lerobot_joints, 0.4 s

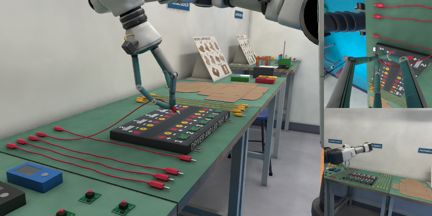R joints 113 25 -104 99 -63 100 -85, 399 -61 928, -33 -24 -91, 88 -42 -21, 2, tips 0 -4 197, 9 2 199, -9 2 198. Torso joints 252. Base. Camera 96 605 1102, 43 -87 -25, -90 -44 1
{"j1.pos": 113.5, "j2.pos": 25.0, "j3.pos": -104.4, "j4.pos": 99.4, "j5.pos": -63.2, "j6.pos": 100.1, "j7.pos": -85.2, "grip.pos": 1, "thumb_x.pos": 0.0, "thumb_y.pos": -3.9, "thumb_z.pos": 197.1, "index_x.pos": 8.8, "index_y.pos": 2.4, "index_z.pos": 198.5, "middle_x.pos": -8.9, "middle_y.pos": 2.4, "middle_z.pos": 198.5, "t1.pos": 251.7, "forward.pos": 0.0, "left.pos": 0.0, "turn_left.pos": 0.0}

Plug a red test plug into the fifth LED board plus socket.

{"j1.pos": 119.6, "j2.pos": 27.5, "j3.pos": -109.1, "j4.pos": 105.7, "j5.pos": -72.9, "j6.pos": 100.1, "j7.pos": -73.3, "grip.pos": 0, "thumb_x.pos": 0.0, "thumb_y.pos": -0.6, "thumb_z.pos": 195.8, "index_x.pos": -4.1, "index_y.pos": -1.6, "index_z.pos": 193.5, "middle_x.pos": 4.0, "middle_y.pos": -1.6, "middle_z.pos": 193.5, "t1.pos": 254.8, "forward.pos": 0.0, "left.pos": 0.0, "turn_left.pos": 0.0}
